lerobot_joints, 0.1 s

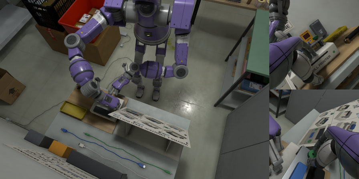R joints 105 41 -90 80 112 -58 -55, 551 -111 109, 0 -1 -100, 11 99 -1, 11, tips 17 29 124, 15 65 125, 6 45 63, -10 42 56. L joints 60 14 -79 108 -22 -61 65, 446 -152 52, 45 -26 -85, -74 43 -52, 61, tips 15 -9 124, 24 -85 126, 6 -85 125, -10 -40 66. Torso joints 430. Base. Camera 887 151 1086, -43 -15 -89, -22 97 -6
{"right_j1.pos": 105.5, "right_j2.pos": 40.6, "right_j3.pos": -89.7, "right_j4.pos": 79.7, "right_j5.pos": 112.3, "right_j6.pos": -57.6, "right_j7.pos": -54.5, "right_grip.pos": 11, "right_thumb_x.pos": 16.6, "right_thumb_y.pos": 29.2, "right_thumb_z.pos": 123.8, "right_index_x.pos": 14.9, "right_index_y.pos": 65.5, "right_index_z.pos": 125.2, "right_middle_x.pos": 6.4, "right_middle_y.pos": 44.9, "right_middle_z.pos": 62.6, "right_ring_x.pos": -10.1, "right_ring_y.pos": 42.4, "right_ring_z.pos": 56.2, "left_j1.pos": 60.2, "left_j2.pos": 14.4, "left_j3.pos": -79.4, "left_j4.pos": 108.4, "left_j5.pos": -21.9, "left_j6.pos": -60.9, "left_j7.pos": 65.2, "left_grip.pos": 63, "left_thumb_x.pos": 15.1, "left_thumb_y.pos": -9.2, "left_thumb_z.pos": 124.4, "left_index_x.pos": 23.8, "left_index_y.pos": -84.6, "left_index_z.pos": 125.6, "left_middle_x.pos": 6.0, "left_middle_y.pos": -85.3, "left_middle_z.pos": 125.2, "left_ring_x.pos": -9.8, "left_ring_y.pos": -40.3, "left_ring_z.pos": 66.3, "t1.pos": 430.5, "forward.pos": 0.0, "left.pos": 0.0, "turn_left.pos": 0.0}

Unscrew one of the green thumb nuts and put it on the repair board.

{"right_j1.pos": 104.2, "right_j2.pos": 30.0, "right_j3.pos": -85.4, "right_j4.pos": 60.8, "right_j5.pos": 118.4, "right_j6.pos": -79.4, "right_j7.pos": -85.6, "right_grip.pos": 0, "right_thumb_x.pos": 15.4, "right_thumb_y.pos": 39.1, "right_thumb_z.pos": 121.3, "right_index_x.pos": 16.2, "right_index_y.pos": 54.9, "right_index_z.pos": 122.8, "right_middle_x.pos": 6.4, "right_middle_y.pos": 45.1, "right_middle_z.pos": 62.2, "right_ring_x.pos": -10.1, "right_ring_y.pos": 42.6, "right_ring_z.pos": 55.9, "left_j1.pos": 60.3, "left_j2.pos": 14.4, "left_j3.pos": -79.5, "left_j4.pos": 107.8, "left_j5.pos": -20.7, "left_j6.pos": -60.9, "left_j7.pos": 64.9, "left_grip.pos": 48, "left_thumb_x.pos": 15.2, "left_thumb_y.pos": -9.3, "left_thumb_z.pos": 124.4, "left_index_x.pos": 23.0, "left_index_y.pos": -83.7, "left_index_z.pos": 125.6, "left_middle_x.pos": 5.4, "left_middle_y.pos": -75.3, "left_middle_z.pos": 125.2, "left_ring_x.pos": -9.7, "left_ring_y.pos": -40.6, "left_ring_z.pos": 66.0, "t1.pos": 430.2, "forward.pos": 0.1, "left.pos": 0.0, "turn_left.pos": 0.0}
